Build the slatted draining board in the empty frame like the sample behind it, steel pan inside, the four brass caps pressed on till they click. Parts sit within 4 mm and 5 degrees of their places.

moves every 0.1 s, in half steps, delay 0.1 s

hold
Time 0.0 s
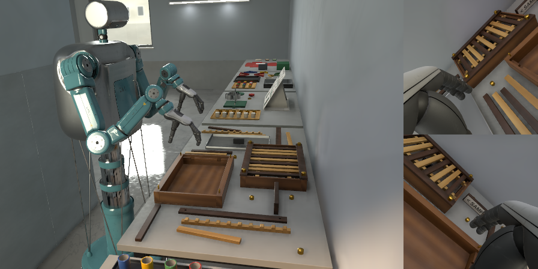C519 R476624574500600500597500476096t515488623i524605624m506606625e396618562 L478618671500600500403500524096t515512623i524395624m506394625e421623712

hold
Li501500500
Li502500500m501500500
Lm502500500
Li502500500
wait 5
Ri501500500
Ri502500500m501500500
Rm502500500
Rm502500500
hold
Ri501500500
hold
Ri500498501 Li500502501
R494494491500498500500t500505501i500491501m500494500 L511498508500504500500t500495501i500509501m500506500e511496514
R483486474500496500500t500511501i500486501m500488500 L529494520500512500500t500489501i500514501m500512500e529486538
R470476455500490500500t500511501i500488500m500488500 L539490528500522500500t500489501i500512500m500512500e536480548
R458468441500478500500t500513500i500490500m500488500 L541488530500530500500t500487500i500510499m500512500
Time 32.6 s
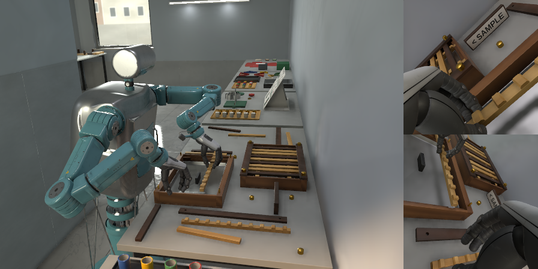C519 R471642508500600500583500556030t515524624i523569626m506569625e393630476 L503657589499600498402500521011t514468624i524442625m506442625e506598662

L498518502
L495516503
L495512503
L497506504
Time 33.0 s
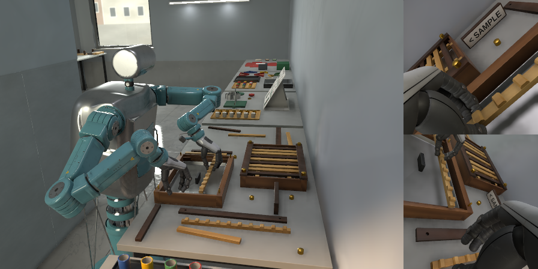C519 R471642508500600500583500556030t515524624i523569626m506569625e393630476 L502661589499600497402499522011t514468624i524442625m506442625e506601663

L499508504t500484495
L502510502e500498500
L506508499
L511506496
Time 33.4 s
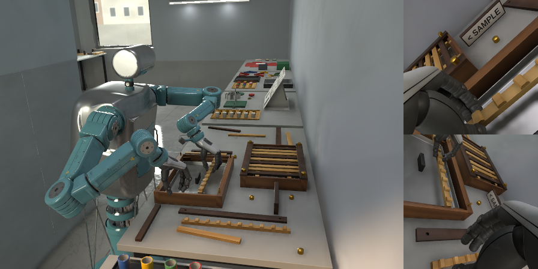C519 R471642508500600500583500556030t515524624i523569626m506569625e393630476 L503663590499600497402499522011t514468624i524442625m506442625e506601663

L511504496
L511502496
L511504498
L509506498
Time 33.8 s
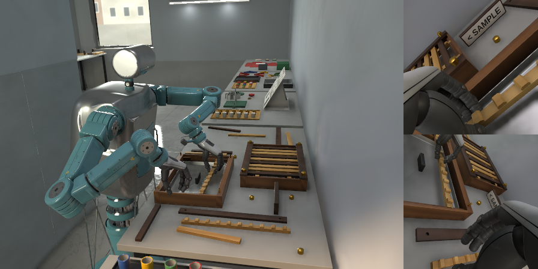C519 R471642508500600500583500556030t515524624i523569626m506569625e393630476 L505663589499600497402499522011t514468624i524442625m506442625e506601663

L506506499
L504506499
L500506500
L498504500
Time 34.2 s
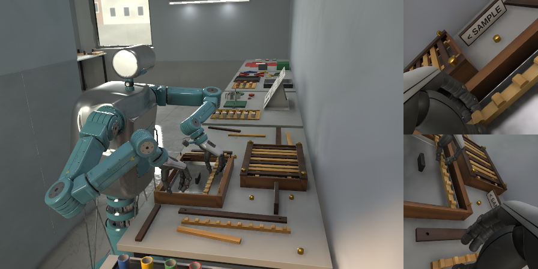C519 R471642508500600500583500556030t515524624i523569626m506569625e393630476 L506665589499600497402499522011t514468624i524442625m506442625e506602663

L498504500
L498504500
L500504500
L500502500
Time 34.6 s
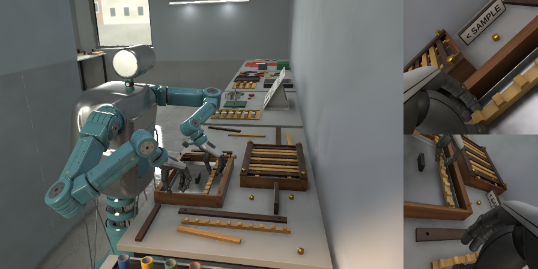C519 R471642508500600500583500556030t515524624i523569626m506569625e393630476 L505666589499600497402499522011t514468624i524442625m506442625e506603663

hold
hold
Re495488495
Re484466487
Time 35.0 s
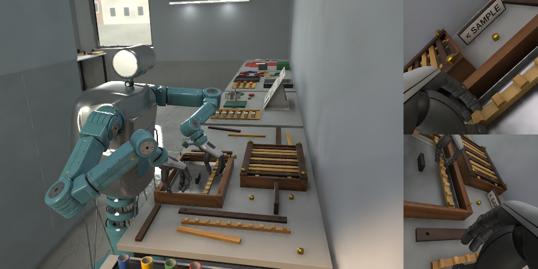C519 R471642508500600500583500556030t515524624i523569626m506569625e393629475 L505666589499600497402499522011t514468624i524442625m506442625e506603663

Re479452484
Re481450484
Re482454486
Re488460489
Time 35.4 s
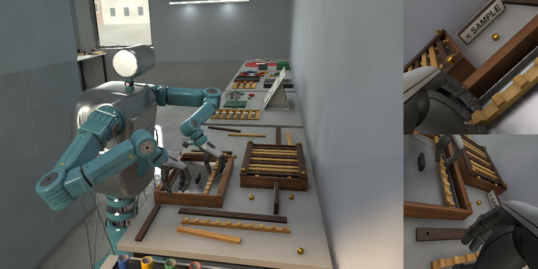C519 R471642508500600500583500556030t515524624i523569626m506569625e389619472 L505666589499600497402499522011t514468624i524442625m506442625e506603663

hold
hold
Lm500507497
Lt500493498i499504499m500503499
Lt500501500i500499500m499500500
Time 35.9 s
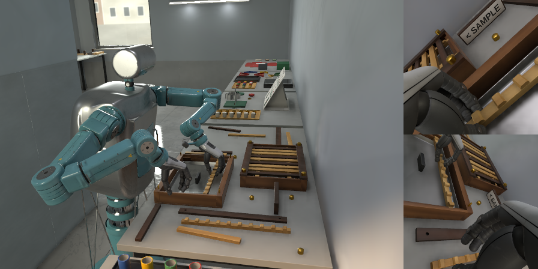C519 R471642508500600500583500556030t515524624i523569626m506569625e388616471 L505666589499600497402499522012t514468625i524441625m506442625e506603663

Lm500499500
Lt500501500i500498500m500498500
Lt500501500i500498500m500498500
Lt500503500i500497500m500497500
Lt501505500i500494500m500494500
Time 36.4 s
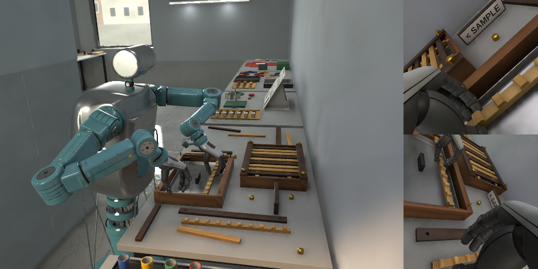C519 R471642508500600500583500556030t515524624i523569626m506569625e388616471 L505666589499600497402499522017t514471625i524439625m506439625e506603663

Lt501504500m500494500
Lt501502500i500496500
hold
Lm501497500
hold
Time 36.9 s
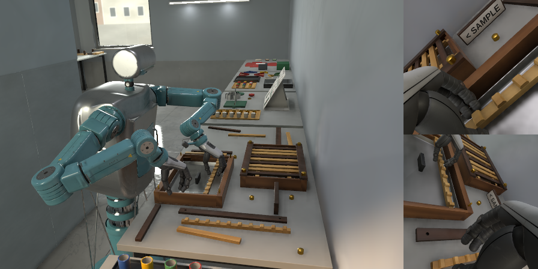C519 R471642508500600500583500556030t515524624i523569626m506569625e388616471 L505666589499600497402499522026t515474625i524433625m506434625e506603663

R509506498500492500500 L500494500t500499500m501497501
R521516496500482500500 L500482500
R530524494500472500500 L500464500m500499501
R532526492500464500500 L500448500m500501500e502466502
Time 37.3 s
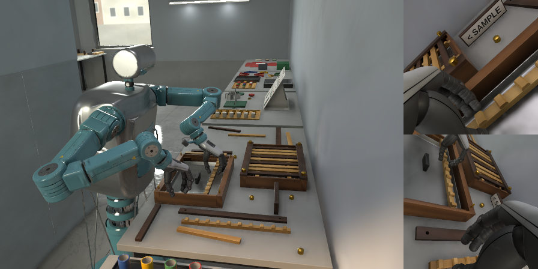C519 R476646507500600500573500568030t515524624i523569626m506569625e391610469 L505660589499600497402499522026t515474625i524433625m507431626e506601664

R532524492500462500500 L500436500e501456504
R531522490500462500500 L500424500e499452504
R531524490500462498500 L500428502
R532526490500462498500 L500442500
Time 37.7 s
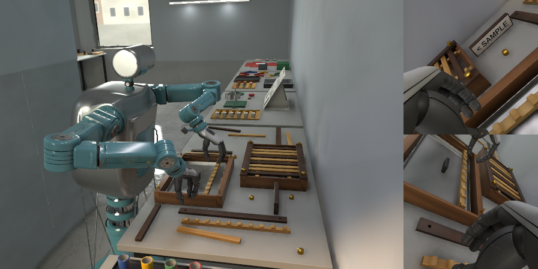C519 R482651505500600500551500586030t515524624i523569626m506569625e405584467 L505645589499600497402500522026t515473625i524433625m507432626e506591665

R532524492500462500500 L500464498
R532522494500460500500
R532524494500464498500
R532524494500472498500
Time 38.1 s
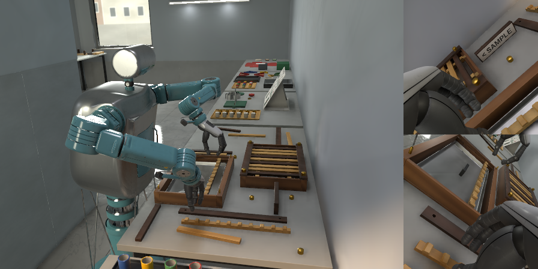C519 R488656504499600500529500596030t515524625i523569626m506569625e421579469 L505642589499600497402499522026t515473625i524433625m507432626e506589665

R523518494500482498500
hold
R500500500498498500500
hold
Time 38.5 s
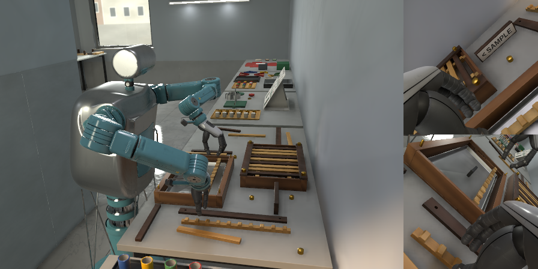C519 R491658503500600500521500598030t515524624i523569626m506569625e427579471 L505642589499600497402499522026t515473625i524433625m507432626e506589665

R500500500
R500500498
R497498493
R495492485498502500500
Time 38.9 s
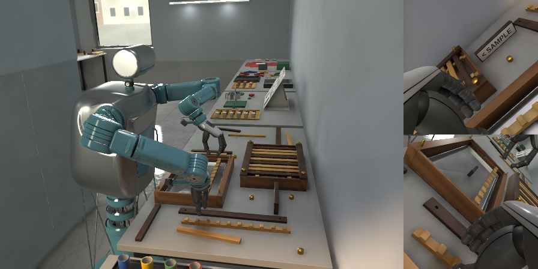C519 R491658503500600500521500598030t515524624i523569626m506569625e426579470 L505642589499600497402499522026t515473625i524433625m507432626e506589665

R491488474496506499500
R486484465496508499500
R482482456496508499500e465498493
R479480451496510499500e458496494
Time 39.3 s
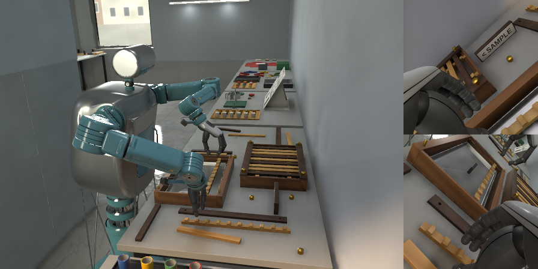C519 R488654494501600497527503596030t515524624i523569626m506569625e420579469 L505642589499600497402499522026t515473625i524433625m507432626e506589665

R473480448496510499500e452502493
R469482447496512499500e449510492
R465484450496512499500e449518492
R464490454498512500500e446526494
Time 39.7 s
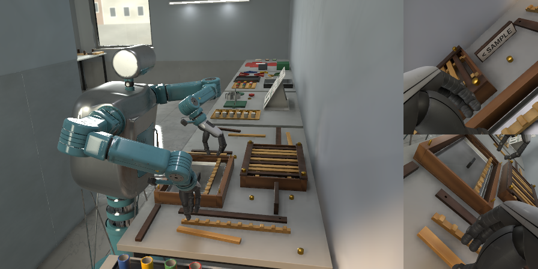C519 R482651484502600494534505594030t515524624i523569626m506569625e409581467 L505642589499600497402499522026t515473625i524433625m507432626e506589665

R465496461502512500500e450532496
R467500471504510503500
R473506481504508503500
R479510492506506501500
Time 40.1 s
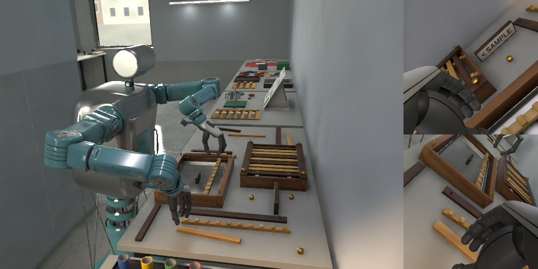C519 R475651477501600497542502591030t515524625i523569626m506569625e400590466 L505642589499600497402499522026t515473625i524433625m507432626e506589665

R487514502508504502500e483558503
R498518512508500502500e495556503 Le500502498
R506518520506496501500e509560504
R517512530506492499500
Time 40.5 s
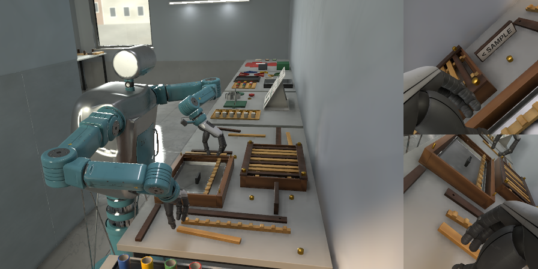C519 R475654480500600503541497591030t515524624i523569626m506569625e398604467 L505642589499600497402499522026t515473625i524433625m507432626e506589665

R522510535506490501500
R530508536504490501500
R534502537500488500500e541538508 L502500500
R533498539498486500500e545528509
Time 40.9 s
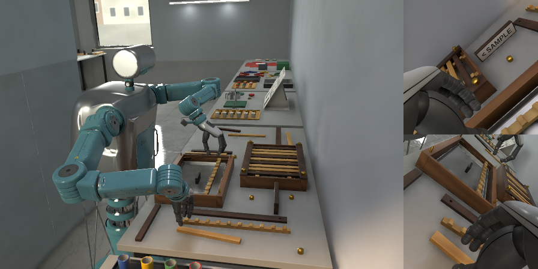C519 R481656488499600504533496594030t515524624i523569626m506569625e406615469 L505642589499600497402499522026t515473625i524433625m507432626e506589665

R534494537498488500500e545524509
R532492535498488500500e545520509
R529490530496488499500e541514508
R526490525496490497500
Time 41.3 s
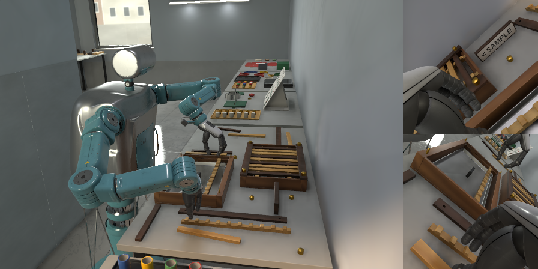C519 R487654495499600502525498597030t515524625i523569626m506569625e416619471 L505642589499600497402499522026t515473625i524433625m507432626e506589665

R521490520496492497500
R513492515
R509496508498498500500
R503498505
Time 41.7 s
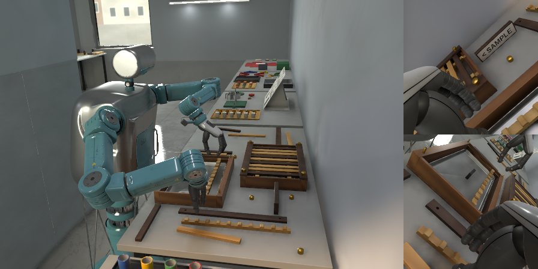C519 R490652498500600500521500598030t515524624i523569626m506569625e420621472 L505642589499600497402499522026t515473625i524433625m507432626e506589665

hold
R500500500
hold
hold
R514504501
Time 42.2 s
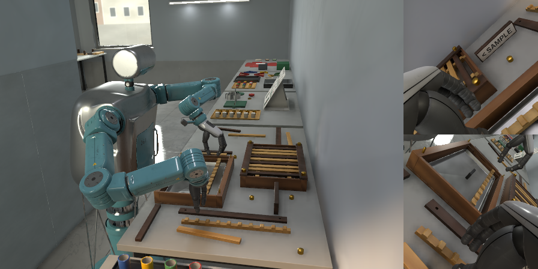C519 R490652498500600500521500598030t515524624i523569626m506569625e420621472 L505642589499600497402499522026t515473625i524433625m507432626e506589665

R532510502
R554516504
R572522506
R584526508
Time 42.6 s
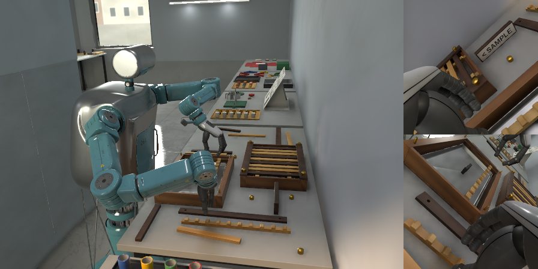C519 R503656499500600501521499598030t515524624i523569626m506569625e431624477 L505642589499600497402499522026t515473625i524433625m507432626e506589665

R590528509498498500500
R578540507
R558554503
R535558501
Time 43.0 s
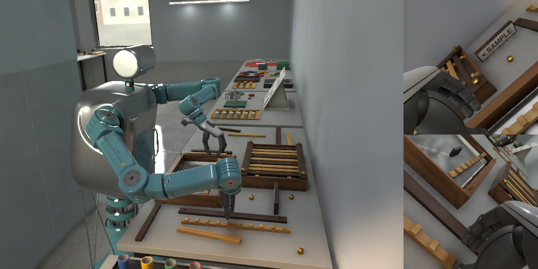C519 R517664501499600500520500598030t515524624i523569626m506569625e447625486 L505642589499600497402499522026t515473625i524433625m507432626e506589665

R516550501
R504536501
R500526498
R500514500
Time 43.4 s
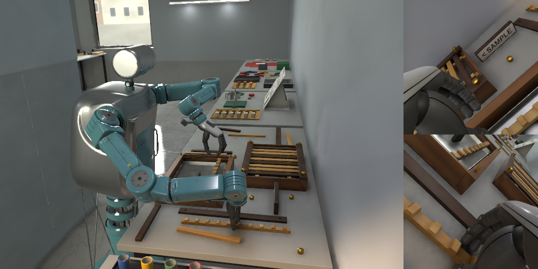C519 R519673501500600500520500598030t515524624i523569626m506569625e449627488 L505642589499600497402499522026t515473625i524433625m507432626e506589665

R500506500
hold
Ri501501500
Rt500503500i501499500m500499500 L500500500
Rt500506500i500495500m500495500
hold
Rt500506500i500494500m500495500
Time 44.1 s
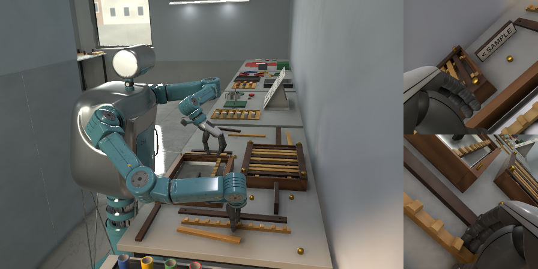C519 R519673501500600500520500598023t515528625i524565626m506565625e449628489 L505642589499600497402499522026t515473625i524433625m507432626e506589665

Rt500505500i500494500m500495500
Rt500506500i500494500m500495500
Rt500506500i500494500m500495500
Rt500507499i500493499m500495500
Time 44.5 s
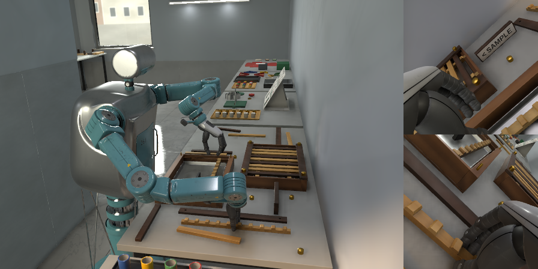C519 R519673501500600499520501598015t515531625i524560626m506560625e449627489 L505642589499600497402499522026t515473625i524433625m507432626e506589665

Rt500502499i500499499m500497500
Rt500509497i499496498m500498498
Rt501515495i498494497m500496497
Rt501520493i498491497m500494496
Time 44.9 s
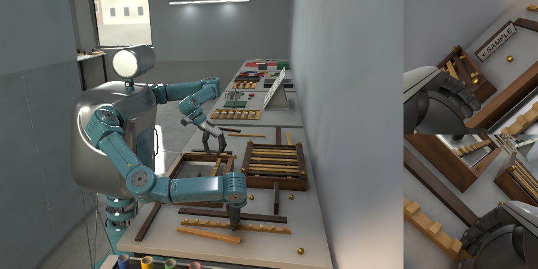C519 R519673501500600499520501598013t515531625i524558625m506559625e449628488 L505642589499600497402499522026t515473625i524433625m507432626e506589665

Rt501519494
R500500502
R500496500m499493497
R500488500
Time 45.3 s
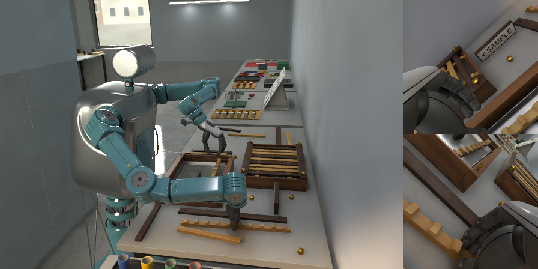C519 R519673501500600499520501598011t515533624i524558625m507559625e449628488 L505642589499600497402499522026t515473625i524433625m507432626e506589665

R500478500
R500470500
R500466500
R500476500
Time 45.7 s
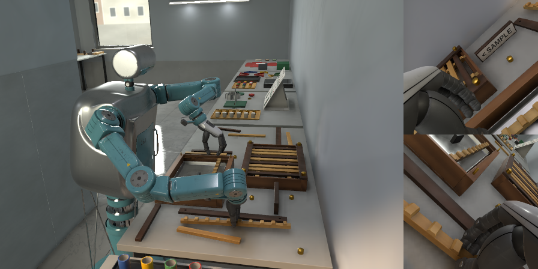C519 R519667501500600500520500598011t515533624i524558626m506559625e449626487 L505642589499600497402499522026t515473625i524433625m507432626e506589665

R500490500
Rt503517495i498491497
hold
hold
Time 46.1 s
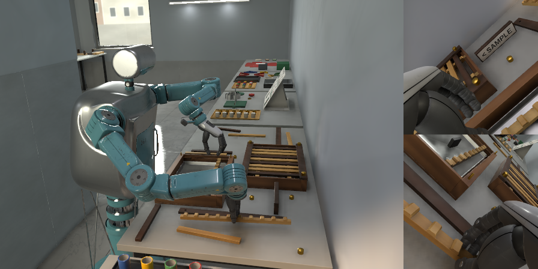C519 R519666501500600500520500598011t515533625i524558626m506559625e449625487 L505642589499600497402499522026t515473625i524433625m507432626e506589665

R498490512500504500500 L500500512500506500500
R494478529500510500500e482500488 L499500528500514500500
R492472541500520500500 L499500538500522498500
R491470545500530500500 L497500538502528498500
